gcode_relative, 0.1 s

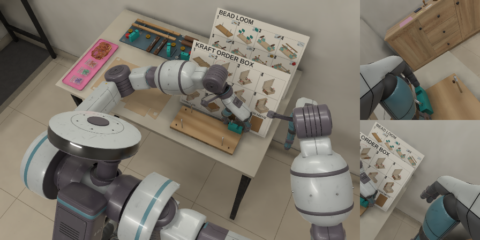R 545 -478 1127, 0 1 -100, 100 0 0, 119, tips 21 -14 152, 30 130 154, 6 130 155. L 627 -266 860, -1 -1 -100, 0 100 -1, 46, tips 21 -12 153, 21 -103 155, 9 -54 86. Base. Camera -93 -442 2068, 45 28 -85, 47 -88 -5

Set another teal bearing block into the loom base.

T2 G91 G1 X0.0 Y0.0 Z0.0 A0.0 B0.0 C0.0 S45.7
T2 M100 (middle) 0.0 -0.6 1.5
